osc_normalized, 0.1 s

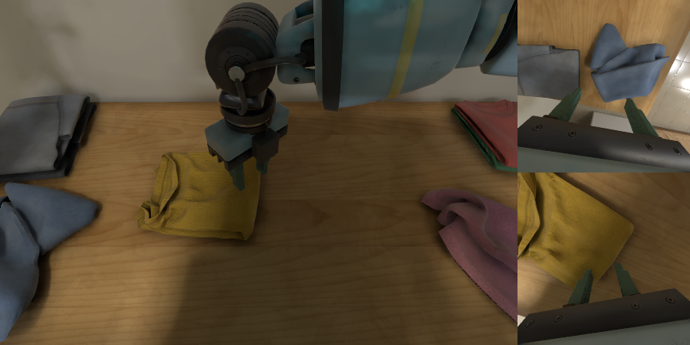R 475 13 68, 0 0 -100, 67 -75 0, 41. L 415 450 205, 1 -1 -100, -100 0 -1, 78. Base. Head 0 52. Camera 221 0 397, 62 0 -79, 0 -100 0

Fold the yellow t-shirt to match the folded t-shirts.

[0.001, -0.001, -0.006, -0.002, 0.000, -0.098, 0.27, 0.000, 0.000, 0.000, 0.000, 0.000, 0.000, -0.43, 0.000, 0.000, 0.000, 0.000, 0.000]
